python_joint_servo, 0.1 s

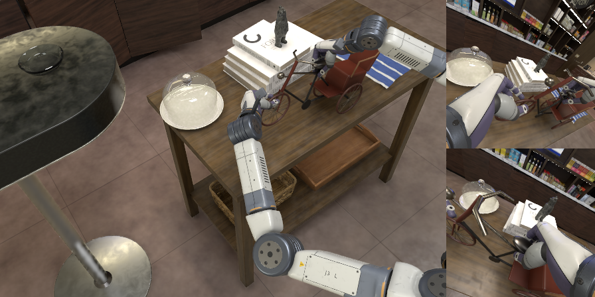R joints 84 25 -60 67 58 -73 42, 749 -124 206, 7 24 -97, 100 -2 7, 0, tips 15 35 124, 19 53 125, 5 43 118, -12 48 122, -28 50 110. L joints 68 27 -47 67 89 -47 41, 746 65 203, -1 -90 -44, -100 1 0, 5, tips 15 -33 125, 15 -61 126, 7 -44 65, -10 -42 58, -22 -41 52. Torso joints 645. Base. Camera 68 659 1064, 55 -33 -77, -58 -81 -7
right.servo_j([1.473, 0.431, -1.052, 1.174, 1.013, -1.270, 0.738])
right.gripper.move(0.000)
right.move_thumb(0.015, 0.035, 0.124)
right.move_index(0.019, 0.053, 0.125)
right.move_middle(0.005, 0.043, 0.118)
right.move_ring(-0.012, 0.048, 0.122)
right.move_little(-0.028, 0.050, 0.110)
left.servo_j([1.181, 0.470, -0.816, 1.163, 1.549, -0.814, 0.724])
left.gripper.move(0.005)
left.move_thumb(0.015, -0.033, 0.125)
left.move_index(0.015, -0.061, 0.126)
left.move_middle(0.007, -0.044, 0.065)
left.move_ring(-0.010, -0.042, 0.058)
left.move_little(-0.022, -0.041, 0.052)
torso.move(0.645)
base.move(0.000, 0.000, 0.000)

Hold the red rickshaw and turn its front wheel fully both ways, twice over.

right.servo_j([1.467, 0.436, -1.052, 1.187, 1.003, -1.257, 0.747])
right.move_thumb(0.015, 0.059, 0.114)
right.move_index(0.019, 0.039, 0.120)
right.move_middle(0.005, 0.045, 0.119)
left.servo_j([1.124, 0.498, -0.764, 1.143, 1.662, -0.796, 0.619])
left.gripper.move(0.010)
left.move_thumb(0.015, -0.029, 0.125)
left.move_index(0.015, -0.064, 0.126)
left.move_middle(0.007, -0.044, 0.068)
left.move_ring(-0.010, -0.040, 0.062)
left.move_little(-0.022, -0.040, 0.055)
